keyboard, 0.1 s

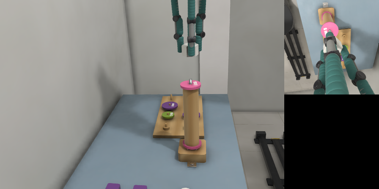R 101 166 654, -1 100 0, -89 -1 -46, 33. Base. Camera 476, -4 39 92, 100 9 0

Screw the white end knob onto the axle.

> f13 x9
